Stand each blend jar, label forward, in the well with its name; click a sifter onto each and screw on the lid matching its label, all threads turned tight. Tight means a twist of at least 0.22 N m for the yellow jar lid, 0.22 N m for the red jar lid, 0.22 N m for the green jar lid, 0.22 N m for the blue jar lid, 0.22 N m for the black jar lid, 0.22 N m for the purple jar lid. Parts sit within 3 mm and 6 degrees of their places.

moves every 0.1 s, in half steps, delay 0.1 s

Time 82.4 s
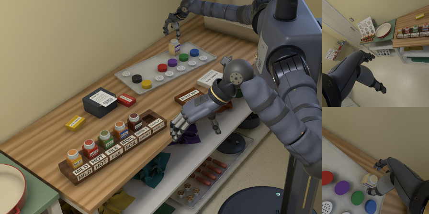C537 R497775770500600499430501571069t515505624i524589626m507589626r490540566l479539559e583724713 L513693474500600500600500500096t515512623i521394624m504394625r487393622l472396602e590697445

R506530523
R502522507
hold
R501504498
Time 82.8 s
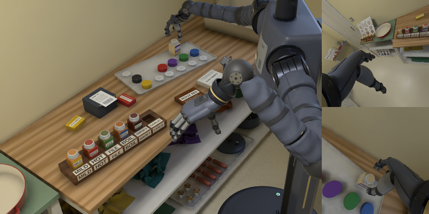C537 R498780774500600500430500571069t515505624i524589626m507589626r490540566l479539559e581725712 L513693474500600500600500500096t515512623i521394624m504394625r487393622l472396602e590697445

hold
hold
hold
R501514498500498500500t500505500i500496500m500495500
R499526497
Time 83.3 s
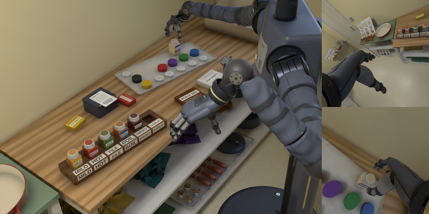C537 R498782773500600500430500571068t515506624i524588626m507588626r490540566l479539559e581726712 L513693473500600500600500500096t515512623i521394624m504394625r487393622l472396602e590697445

R498538499t500505500m500495500
R499542502500498500500t500504500i500496500m500495500
R500536500t500504500i500496500m500494500
R500522500500500500500t500504500i500496500m500494500
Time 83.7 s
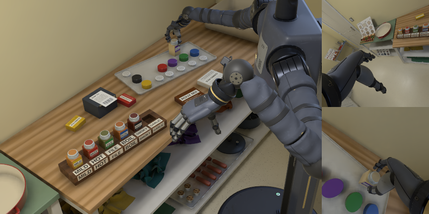C537 R498790773500600500429500570055t515511624i524583626m507581626r490540566l479539559e579729710 L513693474500600500600500500096t515512623i521394624m504394625r487393622l472396602e590697445

R500510500t500504500i500495500m500494500
Rt500504500i500495500m500494500
Rt499504500i500495500m500494500
Rt499504500i500494500m500500499
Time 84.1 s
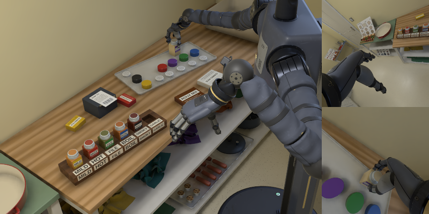C537 R498791773500600500429500570046t515515625i524577626m507575626r490540566l479539559e578730709 L513693473500600500600500500096t515512623i521394624m504394625r487393622l472396602e590697445

Rt500499500i500494500
Rt500501500i500499500m500498499
Rt501511499i499495499m500492499r500500499l500501499
Rt502524496i498490498m499487497r500500497l500500498
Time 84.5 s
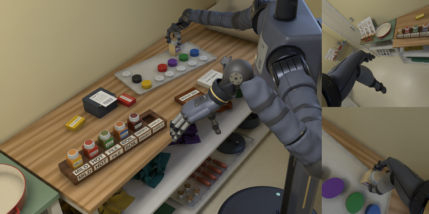C537 R498791773500600500429500570045t515515625i524575626m507575625r490540566l479539559e578730709 L513693474500600500600500500096t515512623i521394624m504394625r487393622l472396602e590697445

R501500498t503531492i498486496m499485495l501500497
R498492493r500500497l501500497
R497480484t502530492i499485496m500484495r500500497
R492454460r500500497l500500498e533484514
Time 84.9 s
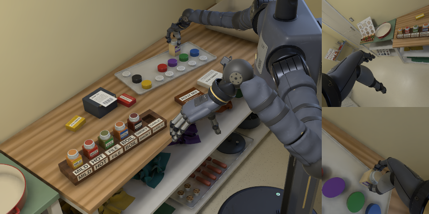C537 R497790772500600500429500570042t516517624i524574625m506574625r490540562l479539556e580729710 L513693474500600500600500500096t515512623i521394624m504394625r487393622l472396602e590697445

R488432431r500500497l500500498
R483430407
R480444389i498485497r500501497l500501498
R478468382498502499500
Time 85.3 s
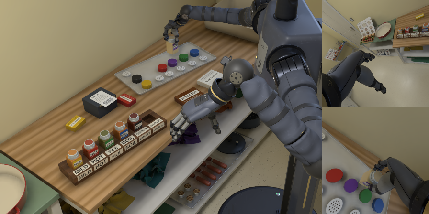C537 R494777753500600501429500570042t516517624i524574625m507574625r490540559l479539553e588727712 L513693473500600500600500500096t515512623i521394624m504394625r487393622l472396602e590697445

R476490382
R476498382r499501499l500501499
R476498382500500500500
R477498380
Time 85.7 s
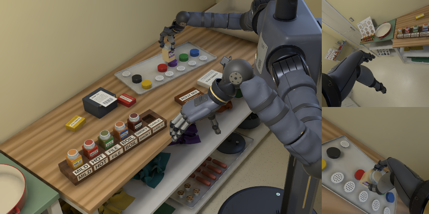C537 R488775727500600500430500571042t516517624i524574625m507574625r490541557l478541552e587733708 L513693474500600500600500500096t515512623i521394624m504394625r487393622l472396602e590697445

R477498380t501530492i499485497r500501499l500501499
R478498382
R478498382498502499500
R478498382
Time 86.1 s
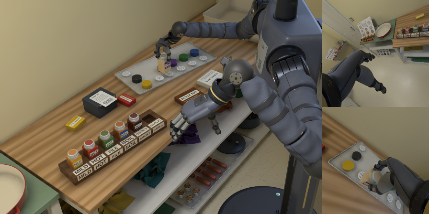C537 R483775701500600500430500572042t515517624i524574625m507574625r490542556l478542551e579741700 L513693474500600500600500500096t515512623i521394624m504394625r487393622l472396602e590697445

R476498382
R476498382500500500500e445532449
R478498382e444528445
R478498382e444528437
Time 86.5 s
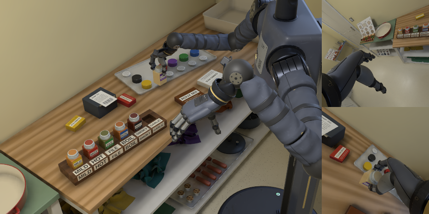C537 R478775675500600500431500572042t515517624i524574625m507574625r490542556l478542551e566749689 L513693474500600500600500500096t515512623i521394624m504394625r487393622l472396602e590697445

R478500382e444526430
R478500382e445522427
R478498382e447516423
R477498384498502499500e448510419
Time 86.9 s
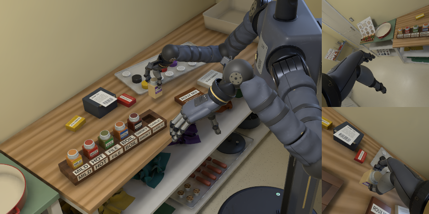C537 R472775649500600500431500572042t515517624i524574625m507574625r490542556l478542551e554754673 L513693474500600500600500500096t515512623i521394624m504394625r487393622l472396602e590697445

R479498385e451506416
R479498391e456500419
R482500402e464496428
R488504429
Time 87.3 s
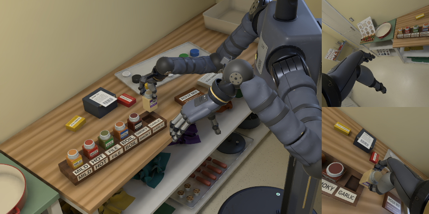C537 R467775625501600500431501573042t515517624i524574625m507574625r490542556l478542551e544754655 L513693473500600500600500500096t515512623i521394624m504394625r487393622l472396602e590697445

R492510458
R497514482499500502500
R500516494
hold
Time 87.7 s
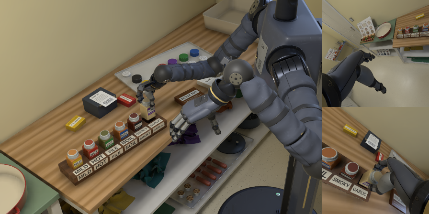C537 R466778619500600500431500573042t515517624i524574625m507574625r490542556l478542551e543754650 L513693473500600500600500500096t515512623i521394624m504394625r487393622l472396602e590697445

R499500502500500500500
hold
hold
R502500501t503530492r500501499
hold
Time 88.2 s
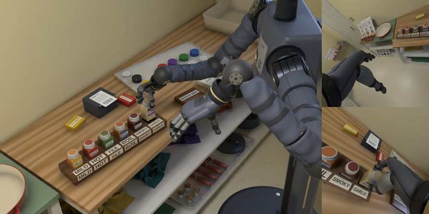C537 R466779619500600500432500573042t515517624i524574625m507574625r490542556l478542551e543754650 L513693473500600500600500500096t515512623i521394624m504394625r487393622l472396602e590697445

hold
hold
R500500500501502498500
R499504502
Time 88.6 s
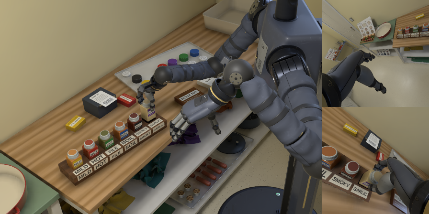C537 R466779619500600500432500573042t515517624i524574625m507574625r490543556l478542551e543754650 L513693473500600500600500500096t515512623i521394624m504394625r487393622l472396602e590697445

R499510502
R500516500502500501500
R500524500
R502530501
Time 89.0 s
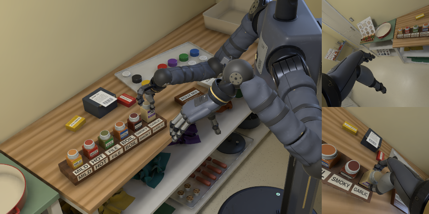C537 R466783619501600501432500573042t515517624i524574625m507574625r490543556l478542551e544755650 L513693473500600500600500500096t515512623i521394624m504394625r487393622l472396602e590697445

R502528501
R500518500
R500508500
hold
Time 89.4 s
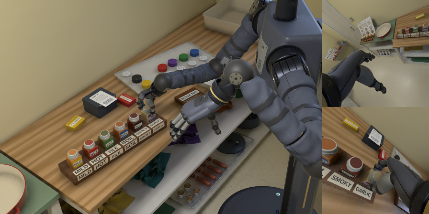C537 R466787619501600501432500573042t515517624i524574625m507574625r490543556l478542551e545756650 L513693473500600500600500500096t515512623i521394624m504394625r487393622l472396602e590697445

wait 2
R502502501t501515498i499492499m499491498
R502504501t501500500i500499500m500499500
R502502501t500499500i500501500m500501500
R500500500t500498500i500503500m500503500
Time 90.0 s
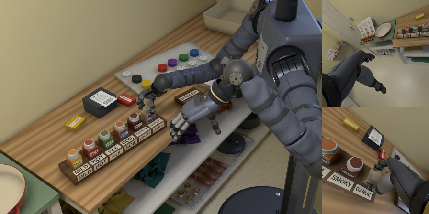C537 R466787619500600501432500573045t516515625i524575626m507575626r490543556l478542551e545756650 L513693473500600500600500500096t515512623i521394624m504394625r487393622l472396602e590697445

R500490500t499497500i500504500m500504500
R500478500t499494500i500507500m500508500r500499502l500499501
R499458502t499493500i500508500m500508500r500497503l501497503
R503444505t500496500r500498506l500499504e481486507
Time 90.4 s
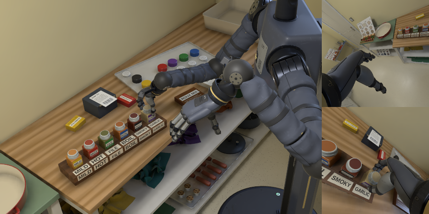C537 R466782619501600501432500573058t515509625i524582626m507582626r490541557l478541552e544755650 L513693473500600500600500500096t515512623i521394624m504394625r487393622l472396602e590697445

R509452518500504500500t500499500r500499504l500499503
R518472535501508498500l500501504
R530490564501514498500i499500500r500500502l501499504
R542498586500518500500l501499504
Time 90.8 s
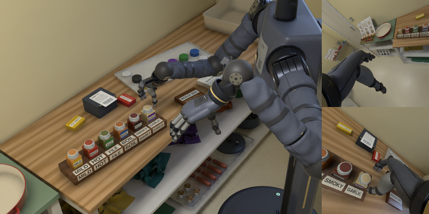C537 R470775627501600501437500577062t515508625i524585626m507585626r490540562l478540557e545755655 L513693473500600500600500500096t515512623i521394624m504394625r487393622l472396602e590697445

R552500602500522500500r500500502
R555500607500522500500r500500502e552508568
R554500609500522500500r500500502e558506562
R554500609500524500500r500500502e565512541
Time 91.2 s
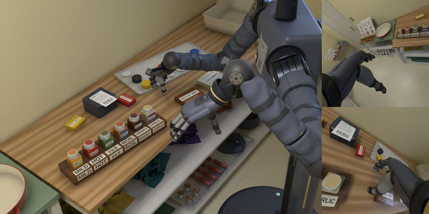C537 R482775650501600500450500587062t515508625i523585626m507585626r490540564l479539559e557757669 L513693474500600500600500500096t515512623i521394624m504394625r487393622l472396602e590697445

R555500607500524500500e567512533
R555500607500524500500
R555500607501524498500
R555500607501522498500
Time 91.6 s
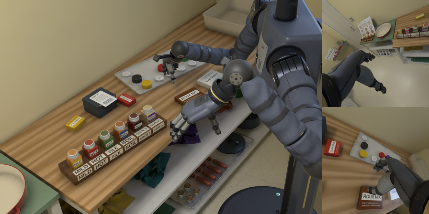C537 R495775674501600500467501594062t515508625i523585626m507585626r490540566l479539559e572758677 L513693473500600500600500500096t515512623i521394624m504394625r487393622l472396602e590697445

R552500608502522501500
R552500608502524501500
R555502607500524500500e557482539
R555500607500524500500
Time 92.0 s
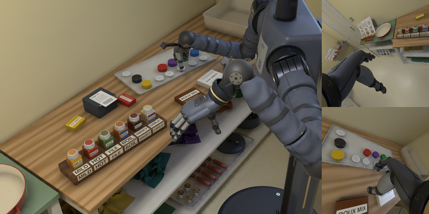C537 R507775697500600499484501599062t515508625i523585626m507585626r490540566l479539559e586755686 L513693473500600500600500500096t515512623i521394624m504394625r487393622l472396602e590697445

R554500609503522499500
R554500609503522499500
R555500607500524500500
R555504607500524500500e536482518
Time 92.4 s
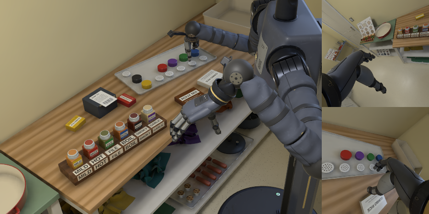C537 R519775721500600499502501600062t515508625i523585626m507585626r490540566l479539559e596752690 L513693474500600500600500500096t515512623i521394624m504394625r487393622l472396602e590697445

R555516607502522501500e533482516
R553532606502522501500e527488508
R551554600503522499500e518496502
R546572590503520499500e509500497
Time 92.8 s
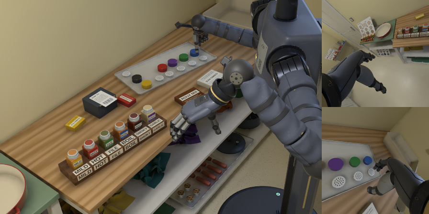C537 R531782744500600499518501598062t515508625i523585626m507585626r490540566l479539559e601749693 L513693474500600500600500500096t515512623i521394624m504394625r487393622l472396602e590697445

R534574567502514501500e502504494
R521566540502510501500e498506493
R509544518e495506494
R503522503
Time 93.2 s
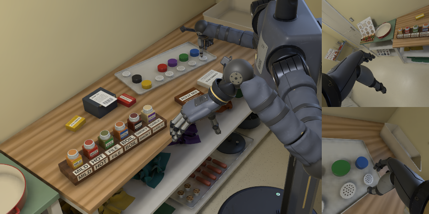C537 R537796755500600500526500596062t515508625i523585626m507585626r490540566l479539559e601750692 L513693474500600500600500500096t515512623i521394624m504394625r487393622l472396602e590697445

R500508500
hold
hold
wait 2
R499508497t500504500i500496500m500495500
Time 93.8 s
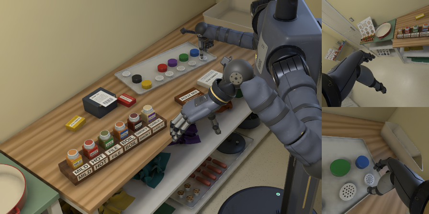C537 R537797755500600500526500596062t515508625i523585626m507585626r490540566l479539559e601750691 L513693474500600500600500500096t515512623i521394624m504394625r487393622l472396602e590697445

R499518497
R500528500t500504500i500496500m500495500
R500532500t500504500i500495500m500495500
R500526500t500504500i500495500m500494500
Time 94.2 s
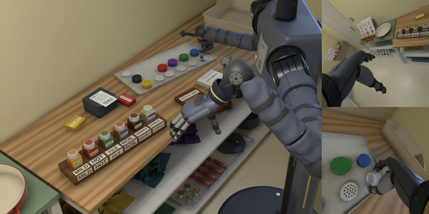C537 R536802755500600500526500596052t515513625i523580626m507579626r490540566l479539559e600751690 L513693473500600500600500500096t515512623i521394624m504394625r487393622l472396602e590697445

R500516500t500504500i500495500m500494500
Rt500504500i500495500m500494500
R500502500t500504500i500494500m500494500
Rt500505500i500494500m500494500
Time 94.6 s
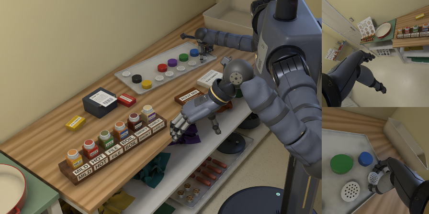C537 R536804755500600500526500596041t515516625i523573626m507572626r490540566l479539559e600752689 L513693473500600500600500500096t515512623i521394624m504394625r487393622l472396602e590697445

Rt500500499i500494500m500499500
Ri500497500
Rt500507499i500498499m500497499
Rt501513499i500497499m500495499r500500498l500501498
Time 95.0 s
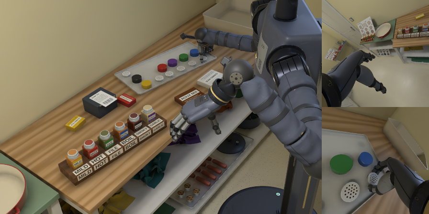C537 R536804755500600500526500596040t515515624i524570626m507571626r490540566l479539559e600752689 L513693473500600500600500500096t515512623i521394624m504394625r487393622l472396602e590697445

Rt501514499i500496499m500494498r500500497l501500497
Rt501510499m500495498l501500497
Rr500500497l501500497
R500502500r500500497
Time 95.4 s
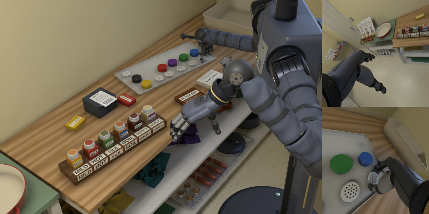C537 R536804755500600500526500596038t515518624i524570626m507570625r490540562l479539556e600752689 L513693473500600500600500500096t515512623i521394624m504394625r487393622l472396602e590697445

Rl500500498
Rt501511499i499495499m499494499r500500497l500500498
Rt501512498l500500498
Rt501513498i499494499m499493498r500501497l500501498
R500500500l500501498
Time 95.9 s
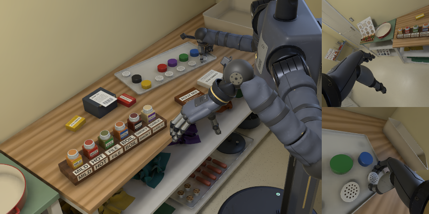C537 R536804755500600500526500596037t515518625i524570626m506570626r491540559l479539553e600752689 L513693473500600500600500500096t515512623i521394624m504394625r487393622l472396602e590697445

R497494495
R492482485500496500500r499501499l500501499
R480454462500488500500
R469428438500482500500
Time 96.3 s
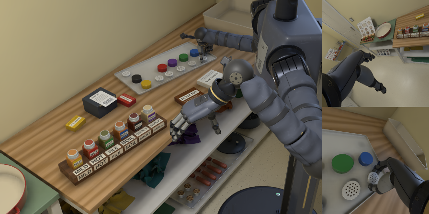C537 R535801752500600500524500597037t515518625i524570626m506570625r490541557l478541551e601752689 L513693474500600500600500500096t515512623i521394624m504394625r487393622l472396602e590697445

R459412416500478500500r500502499l500501499e506494506
R451408403498474499500e496492511
R446414397498472499500e482496511
R447432395498470499500e473500506
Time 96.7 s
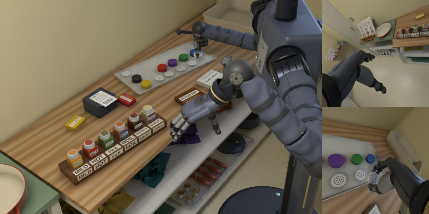C537 R525782733500600500506500600037t515518625i524570626m506570625r490543556l478542551e601751691 L513693473500600500600500500096t515512623i521394624m504394625r487393622l472396602e590697445

R447458395498470499500e468504501
R447480395500470500500e464508493
R445494395500470500500e460512488
R447500395498472499500e457514484
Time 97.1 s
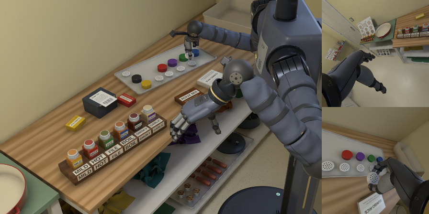C537 R514774710500600501484499599037t515518625i524570626m506570625r490543556l478542550e593753689 L513693474500600500600500500096t515512623i521394624m504394625r487393622l472396602e590697445

R447500395497472501500e453514481
R447500395497470501500e450514478
R447500395498470499500e448514473
R448500396500472500500e445512468
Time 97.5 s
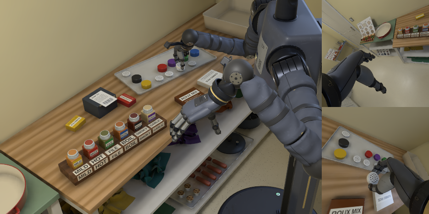C537 R502775687500600500463500593037t515518625i524570626m506570625r490543556l478542550e582756685 L513693474500600500600500500096t515512623i521394624m504394625r487393622l472396602e590697445

R448500396499472502500
R448500396497472501500
R448500396498470499500
R448500398500470500500
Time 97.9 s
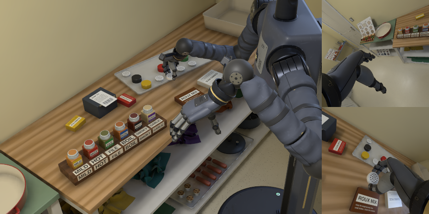C537 R490774664500600500444500583037t515518625i524570626m506570625r490543556l478542550e569758676 L513693473500600500600500500096t515512623i521394624m504394625r487393622l472396602e590697445

R446500397499472502500
R447500395497472501500t500512498i499493498m501494498e443498453
R448500396498470499500e443494453
R450500399500470500500e446494450
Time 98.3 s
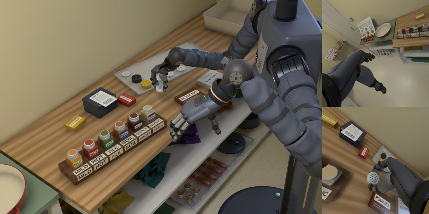C537 R478775641500600500427500568037t515518625i524570625m506570625r490543556l478542550e556758665 L513693473500600500600500500096t515512623i521394624m504394625r487393622l472396602e590697445

R454500406499474502500e453492450
R458498418497478501500e461490457
R470500441497484501500
R483504466500490500500
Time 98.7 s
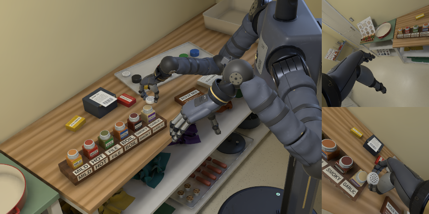C537 R468774622500600500415500553037t515517624i524569625m507570625r490543556l478542550e547756655 L513693473500600500600500500096t515512623i521394624m504394625r487393622l472396602e590697445

R494508486
R499512497
hold
hold
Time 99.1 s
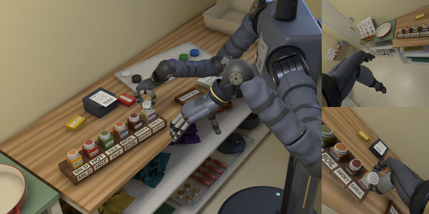C537 R466776619501600500414500551037t515517624i524569625m507570625r490543556l478542550e547756654 L513693473500600500600500500096t515512623i521394624m504394625r487393622l472396602e590697445

hold
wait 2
R499506502
R499512502
R500518500
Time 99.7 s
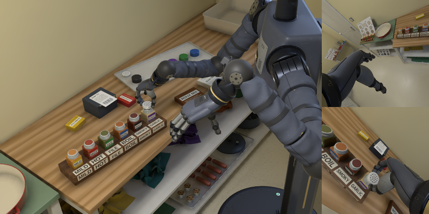C537 R466777619500600500414500551037t515517624i524569625m507570625r490543556l478542550e547756654 L513693473500600500600500500096t515512623i521394624m504394625r487393622l472396602e590697445

R500520500t502513498i499495499
R500514500
hold
hold
